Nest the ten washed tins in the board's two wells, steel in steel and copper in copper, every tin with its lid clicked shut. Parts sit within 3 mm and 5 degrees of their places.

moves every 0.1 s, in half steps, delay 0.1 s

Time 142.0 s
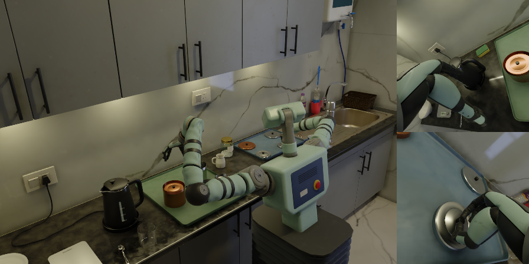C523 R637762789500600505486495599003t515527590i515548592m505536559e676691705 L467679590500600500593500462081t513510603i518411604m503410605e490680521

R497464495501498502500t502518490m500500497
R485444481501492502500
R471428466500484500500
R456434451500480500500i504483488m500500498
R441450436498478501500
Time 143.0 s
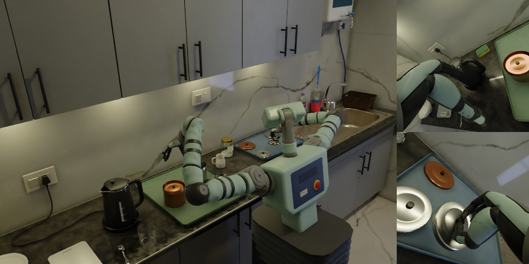C523 R613744764498600506459494591003t514527590i515548592m505537553e683682699 L467679590500600500593500462081t513510603i518411604m503410605e490680521

R428488421498478501500
R428490421498478501500
R427488424498478501500
R427488424498478501500
R429488423498478501500
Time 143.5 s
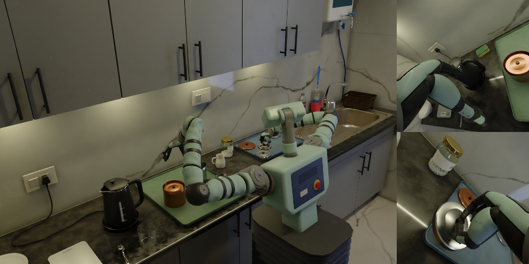C523 R593741743497600505441494581003t514527590i515548592m505537553e679682701 L467679590500600500593500462081t513510603i518411604m503410605e490679521

R429490423498478501500e456496524
R427488424500480500500e451498527
R430488425500480500500e448500527
R430490425498478501500
R430488425498478501500
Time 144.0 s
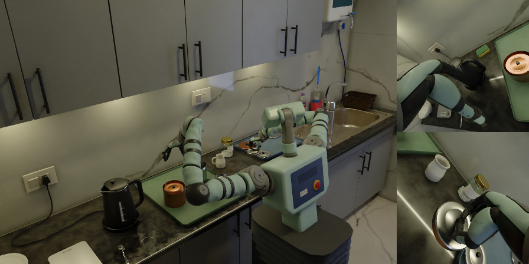C523 R575739724496600504427494569003t514527590i515548592m505537553e667681708 L467679590500600500593500462081t513510603i518411604m503410605e490680521

R430488425500478500500
R429488423500478500500
R430490425498478501500
R430488425498478501500
R430488425500480500500
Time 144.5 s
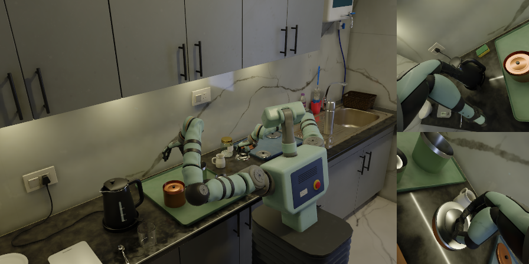C523 R553736701496600503414495550003t514527590i515548592m505537553e647682714 L467679590500600500593500462081t513510603i518411604m503410605e490680521

R431488426501480502500e414494499
R431488426500478503500
R431488426498478501500
R431492426498478501500
R433498429500480503500
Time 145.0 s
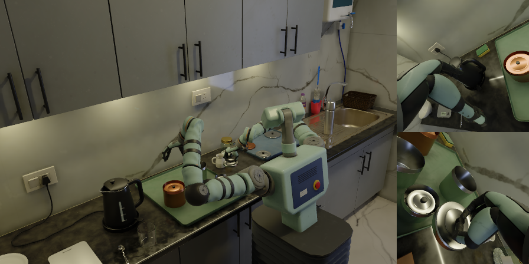C523 R533734680496600502405496531003t514527590i515548592m505537553e622681712 L467679590500600500593500463081t513510603i518411604m503410605e490680521

R441506436500482503500
R461514454500486503500
R480518475500490503500
R494512492
hold
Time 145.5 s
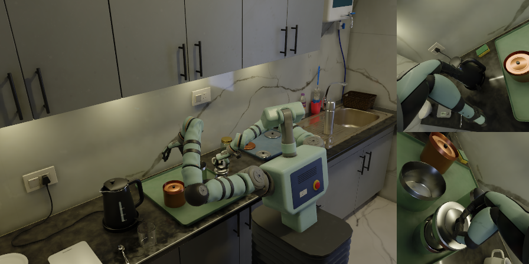C523 R520738667495600501402495518003t514527590i515548592m505537553e605684708 L467679590500600500593500462081t513510603i518411604m503410605e490680521

hold
hold
hold
hold
hold
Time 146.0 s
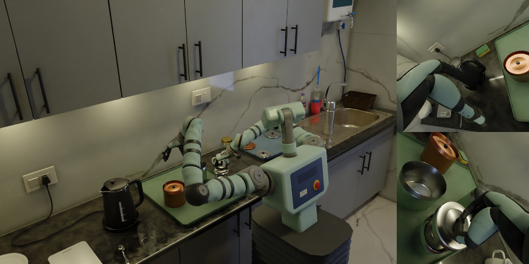C523 R520738667494600501402494518003t514527590i515548592m505537553e605685708 L467679590500600500593500462081t513510603i518411604m503410605e490680521

R506498501
hold
hold
hold
R504508499
R506522498
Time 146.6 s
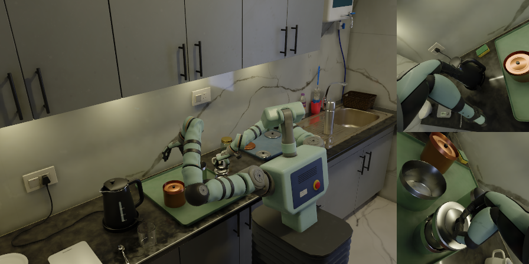C523 R521738667494600501402494518003t514527590i515548592m505537553e606685708 L467679590500600500593500462081t513510603i518411604m503410605e490680521

R506528498
R504528499
R504522499
R502514499
R502510499
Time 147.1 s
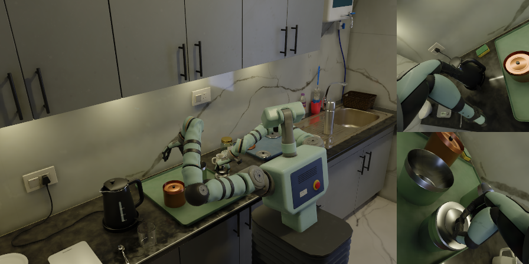C523 R521746667494600501402494518003t514527590i515548592m505537553e605690708 L467679590500600500593500462081t513510603i518411604m503410605e490680521

R504510499
R504510499
R503510500
R503512500
R503516500
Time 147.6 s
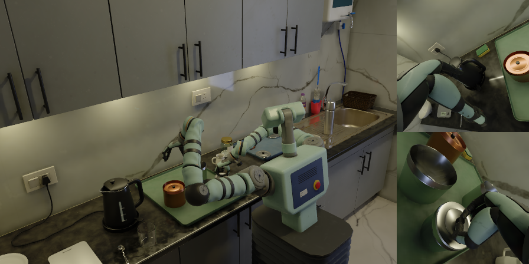C523 R521748667494600501402494518003t514527590i515548592m505537553e605693709 L467679590500600500593500462081t513510603i518411604m503410605e490680521

R503516500
hold
R503514500
hold
R503512500
R503504500
R503492500
R503476500
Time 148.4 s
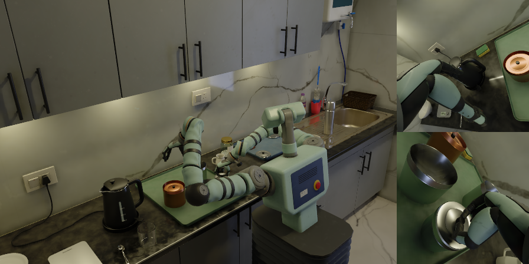C523 R521749667494600501402494518003t514527590i515548591m505537553e605693709 L467679590500600500593500462081t513510603i518411604m503410605e490680521

R504458499500498500500
R505434497500494500500
R501416494501492502500
R496408491502490499500
R489406484500490500500
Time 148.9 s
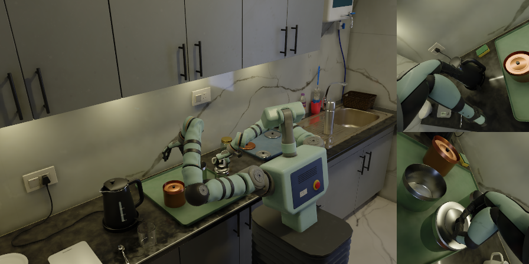C523 R521733667494600501401494514003t514527590i515548592m505537553e606684708 L467679590500600500593500462081t513510603i518411604m503410605e490680521

R474414470500490500500
R462430453500490500500
R452456438500490500500
R445484431500490500500
R448510436500490503500
